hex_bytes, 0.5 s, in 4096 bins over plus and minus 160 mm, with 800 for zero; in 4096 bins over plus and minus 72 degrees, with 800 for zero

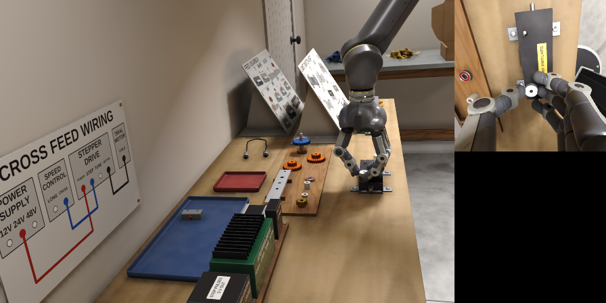R 295 462 1135, 0 100 0, 91 0 -42, 21, tips 0 -21 175, 30 13 176, 0 23 179, -30 14 176. Base. Camera 520, -4 32 95, 99 11 0

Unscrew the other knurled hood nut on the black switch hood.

8077FF7FD801808A10C9080075881F80087380C8008AC81C80086480D800800800
